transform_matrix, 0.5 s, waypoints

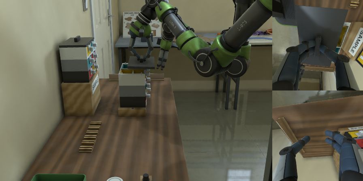R 406 -426 136, 25 0 -97, 2 100 1, 40, tips 0 -29 145, 12 28 147, -12 28 146. L 493 -182 240, -2 0 -100, 100 0 -2, 7, tips 0 12 144, 12 -13 146, -12 -12 146. Base. Camera 445 1036 542, 6 -94 -35, -100 -5 -3
right matrix: -0.968 0.022 0.249 0.406 0.023 1.000 0.001 -0.426 -0.249 0.007 -0.969 0.136; gripper: 0.040; thumb: 0.000 -0.029 0.145; index: 0.012 0.028 0.147; middle: -0.012 0.028 0.146
left matrix: 0.001 1.000 -0.018 0.493 1.000 -0.001 -0.002 -0.182 -0.002 -0.018 -1.000 0.240; gripper: 0.007; thumb: 0.000 0.012 0.144; index: 0.012 -0.013 0.146; middle: -0.012 -0.012 0.146
base: 0.000 0.000 0.000

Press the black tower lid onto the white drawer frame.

right matrix: -0.968 0.022 0.248 0.407 0.023 1.000 0.001 -0.426 -0.248 0.007 -0.969 0.136; thumb: 0.000 -0.030 0.146
left matrix: 0.012 0.998 -0.064 0.532 1.000 -0.013 -0.006 -0.202 -0.007 -0.063 -0.998 0.231; gripper: 0.000; thumb: 0.000 -0.015 0.129; index: 0.012 0.011 0.133; middle: -0.012 0.015 0.132
